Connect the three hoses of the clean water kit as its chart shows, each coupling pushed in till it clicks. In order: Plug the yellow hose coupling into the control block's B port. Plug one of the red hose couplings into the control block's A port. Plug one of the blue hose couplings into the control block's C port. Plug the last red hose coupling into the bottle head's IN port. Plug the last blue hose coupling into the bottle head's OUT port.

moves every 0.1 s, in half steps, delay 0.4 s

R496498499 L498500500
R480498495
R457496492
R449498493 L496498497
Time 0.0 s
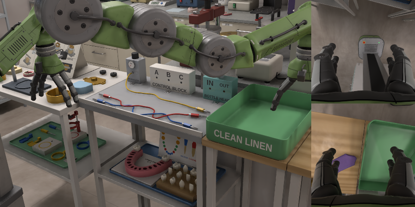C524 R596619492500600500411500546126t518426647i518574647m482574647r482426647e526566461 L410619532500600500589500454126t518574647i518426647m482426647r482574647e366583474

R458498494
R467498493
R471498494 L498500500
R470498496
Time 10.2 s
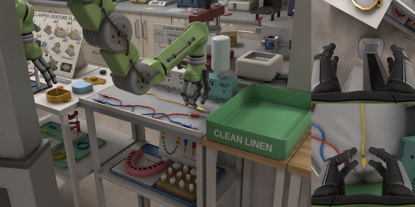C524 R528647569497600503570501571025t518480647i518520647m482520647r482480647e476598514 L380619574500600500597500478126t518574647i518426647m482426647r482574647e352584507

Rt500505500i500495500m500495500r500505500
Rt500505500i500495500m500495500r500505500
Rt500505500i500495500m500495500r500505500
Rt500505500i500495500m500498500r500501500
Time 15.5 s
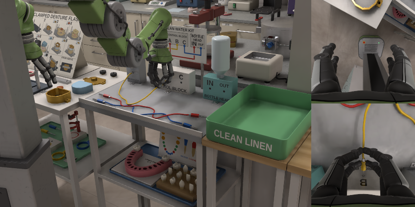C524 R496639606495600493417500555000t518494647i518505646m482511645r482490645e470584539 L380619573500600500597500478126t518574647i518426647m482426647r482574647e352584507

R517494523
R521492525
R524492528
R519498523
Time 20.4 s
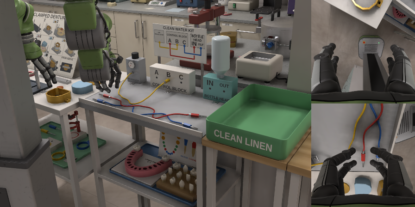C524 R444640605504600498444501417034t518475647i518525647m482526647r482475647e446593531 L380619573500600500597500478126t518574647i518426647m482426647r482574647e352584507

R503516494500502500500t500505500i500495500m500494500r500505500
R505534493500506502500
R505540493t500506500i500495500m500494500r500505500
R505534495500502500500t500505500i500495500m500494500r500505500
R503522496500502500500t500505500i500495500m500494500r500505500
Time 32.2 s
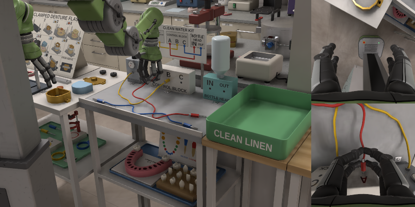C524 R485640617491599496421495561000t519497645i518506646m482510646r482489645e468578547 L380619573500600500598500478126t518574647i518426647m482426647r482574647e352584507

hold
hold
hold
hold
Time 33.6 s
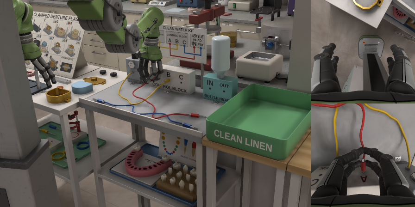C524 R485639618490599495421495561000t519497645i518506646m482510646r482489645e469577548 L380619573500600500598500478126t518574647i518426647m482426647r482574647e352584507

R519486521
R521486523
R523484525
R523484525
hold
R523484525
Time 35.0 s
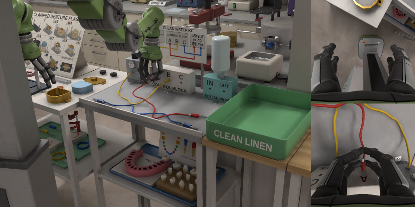C524 R485639618489599494421495561000t519497645i518506646m482510646r482489645e469575549 L380619573500600500597500478126t518574647i518426647m482426647r482574647e352584507

hold
R514484514
hold
hold
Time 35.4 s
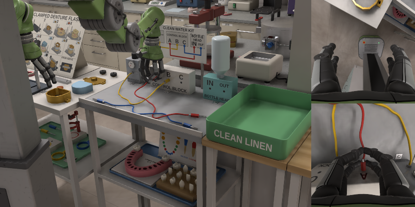C524 R487640620492600497421495561000t519497645i518506646m482510646r482489645e469576548 L380619573500600500597500478126t518574647i518426647m482426647r482574647e352584507

R510486512
R507490507
R504494503
R500496498
R500496498
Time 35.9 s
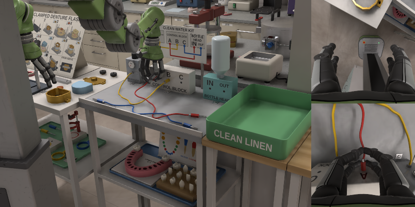C524 R487640620492600497420495560000t519497645i518506646m482510646r482489645e469576548 L380619573500600500598500478126t518574647i518426647m482426647r482574647e352584507

R500496498
hold
hold
Rt499538468i500449448m500448451r500550454
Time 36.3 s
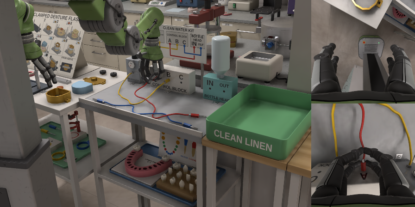C524 R487640620493600498420495560000t519497645i518506646m482510646r482489645e468578547 L380619574500600500598500478126t518574647i518426647m482426647r482574647e352584507

R502496500t499518487i500469477m500467478r500531480
R502494500t499490499i500504497m500500497r500499498
Rt499479502i500519501m500514501r500486502
R500492500t500477502i500523502m500516501r500484502
R498486498t500484502i500525503m500517501r500485502
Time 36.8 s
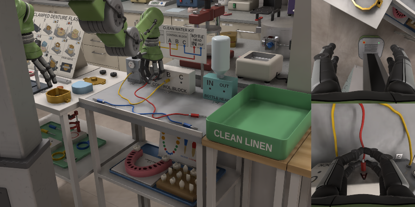C524 R487640620493600499420495560000t519496645i518506646m482511646r482489645e468579547 L380619573500600500597500478126t518574647i518426647m482426647r482574647e352584507

R486474486t500495500i500509501m500507500r500494500
R473460478500498500500t500501500i500501500m500501500r500499500
R456458471500482500500i500496500m500498500r500502500
R444466466498462500500m500498500
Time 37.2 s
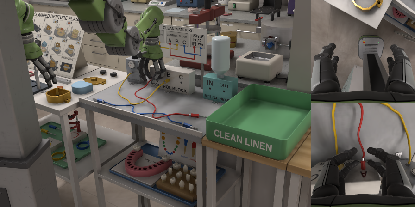C524 R487638620493600499420495560035t518474647i518525646m482525647r482475647e468578547 L380619574500600500597500478126t518574647i518426647m482426647r482574647e352584507

R444478466498452498500
R448486470498448498500e474522484
R451492473498448500500e477518491
R455494475498448500500e477514489
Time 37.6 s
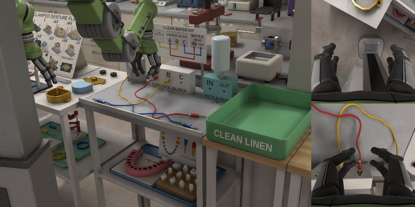C524 R478630614494600499413495549035t518475647i518526647m482526646r482474647e463584542 L380619573500600500597500478126t518574647i518426647m482426647r482574647e352584507

R457496476498446498500e478512487
R457498476498446498500e478512487
R457500476500446500500
R457502476500446500500
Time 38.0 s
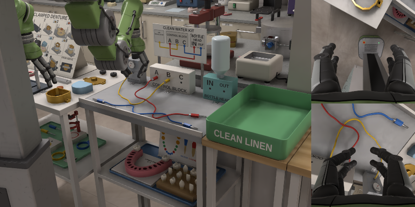C524 R467628608497600496400497506034t518475647i518525647m482526646r482475647e458588538 L380619574500600500598500478126t518574647i518426647m482426647r482574647e352584507

R457506476500448498500
R457506476500448498500
R457510476500448500500
R455516475500448500500
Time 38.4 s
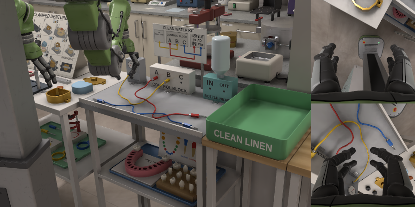C524 R458628604499600496404498470034t518475647i518525647m482526646r482475647e453591534 L380619573500600500597500478126t518574647i518426647m482426647r482574647e352584507

R453524473500448500500
R455532473502454500500
R466538481502468500500
R480538487500484500500
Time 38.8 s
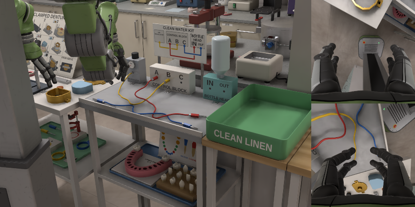C524 R449631599502600496424499436034t518475647i518525647m482526646r482475647e448593528 L380619573500600500597500478126t518574647i518426647m482426647r482574647e352584507

R491524495500494500500
hold
hold
hold
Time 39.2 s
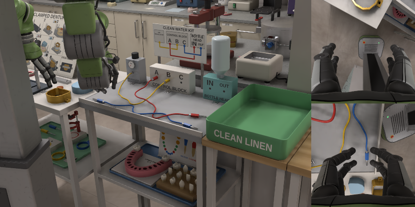C524 R441640595503600497442500418034t518475647i518525647m482526646r482475647e446597523 L380619573500600500597500478126t518574647i518426647m482426647r482574647e352584507

R503514494500502500500
R505528493500504500500
R505534493500504500500
R505530495502504500500
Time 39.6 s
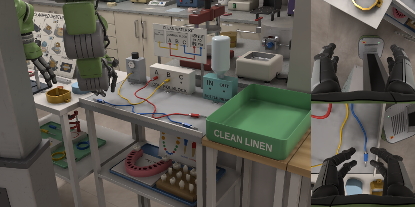C524 R441640595503600498443500418034t518475647i518525647m482526646r482475647e446597522 L380619574500600500597500478126t518574647i518426647m482426647r482574647e352584507

R502520498
R500510498
R504504503
R507502509
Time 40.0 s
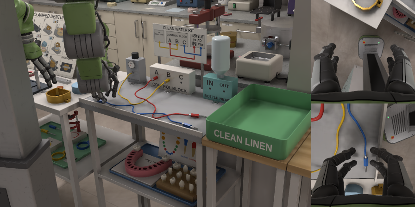C524 R442647594503600498440500420034t518475647i518525647m482526646r482475647e446599520 L380619573500600500597500478126t518574647i518426647m482426647r482574647e352584507

R508502511
R509502509
R507502505
hold
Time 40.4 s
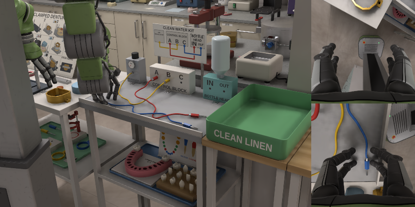C524 R443649595503600498440500420034t518475647i518525647m482526646r482475647e446599521 L380619573500600500597500478126t518574647i518426647m482426647r482574647e352584507

R500498498
hold
hold
hold
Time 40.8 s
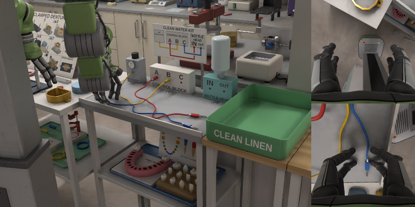C524 R444649597503600498440500420034t518475647i518525647m482526646r482475647e447599522 L380619574500600500597500478126t518574647i518426647m482426647r482574647e352584507

R495498491t500503500i500497500m500498500r500503500
R490498484500502500500t500505500i500495500m500495500r500505500
R488500486t500505500r500505500
R491500491500502500500t500505500i500495500m500495500r500505500
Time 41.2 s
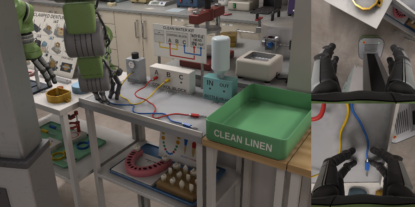C524 R444649597503600498440500420034t518475647i518525647m482526646r482475647e447599522 L380619573500600500597500478126t518574647i518426647m482426647r482574647e352584507

R495500495t500505500i500495500m500495500r500505500
Rt500505500i500495500m500495500r500505500
Rt500505500i500495500m500495500r500505500
Rt500505500i500495500m500495500r500505500 L500500498
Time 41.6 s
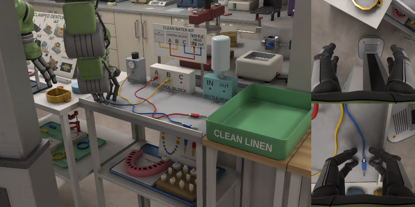C524 R442649595503600498439500421024t518480647i518520647m482521646r482480647e446599520 L380619573500600500597500478126t518574647i518426647m482426647r482574647e352584507

Rt500505500i500495500m500495500r500505500
Rt500505500i500495500m500495500r500506500
Rt500505500i500495500m500495500r500506500
Rt500505500i500495500m500500499r500501499
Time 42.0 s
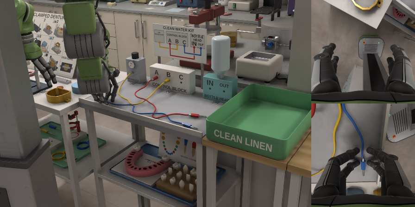C524 R442649595503600498439500421012t518486647i518515647m482515646r482485647e446599520 L380619573500600500598500478126t518574647i518426647m482426647r482574647e352584507

Rt500505500i500495500m500500499r500500499
Rt500505500i500495500
Rt500506500i500494500
Rt500507499i500493499
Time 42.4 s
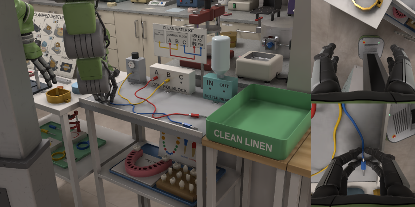C524 R442649595503600498439500421000t518493647i518509647m482514647r482487647e446599520 L380619573500600500597500478126t518574647i518426647m482426647r482574647e352584507

Rt500504498i500495498r500502500
Rt500523487i500469481m500472486r500528486
Rt500538471i500450456m500452464r500548463
Rt500546456i500443433m500444443r500555441
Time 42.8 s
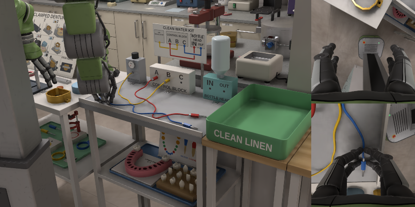C524 R442649595503600498439500421000t518494649i518508649m482514647r482487647e446599520 L380619573500600500597500478126t518574647i518426647m482426647r482574647e352584507

Rt500546457m500445444r500554443
Ri500444434
Ri500444435m500446445r500553445
hold
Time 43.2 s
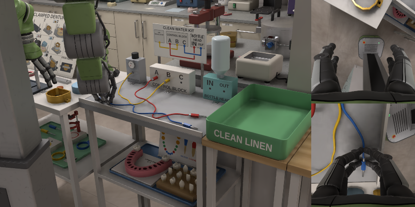C524 R442649595503600498439500421000t518495648i518507648m482512646r482490646e446599520 L380619573500600500597500478126t518574647i518426647m482426647r482574647e352584507

R502494498
R508472497500502500500i500444436
R517450496500506500500
R535440493498520500500
R554442491498536498500
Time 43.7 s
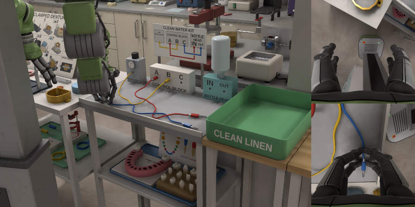C524 R442649595503600498439500421000t518495647i518507647m482512645r482490645e446599520 L380619573500600500597500478126t518574647i518426647m482426647r482574647e352584507

R564454493498544498500
R566466491496548499500
R566476491496550499500
R564482491498552498500
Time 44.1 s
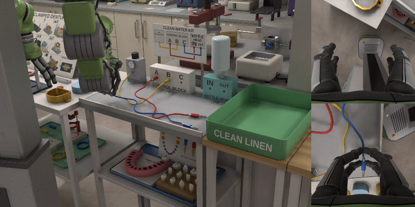C524 R449637594503600497428500431000t518495647i518507647m482512645r482490645e448597522 L380619573500600500597500478126t518574647i518426647m482426647r482574647e352584507

R562486491498552498500
R560490492496550497500
R560494492496552499500
R561494495498552500500
